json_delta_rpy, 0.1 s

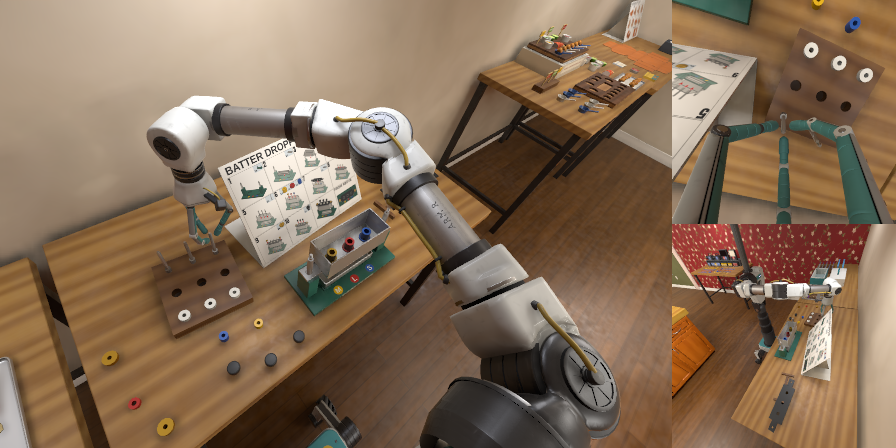R 661 -35 973, 0 0 -100, 26 97 0, 20, tips 0 -16 199, 14 8 199, -14 8 199. Base. Camera 159 73 1627, 41 -48 -78, -63 -77 13

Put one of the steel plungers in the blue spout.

{"arm": {"grip": 0.12}}
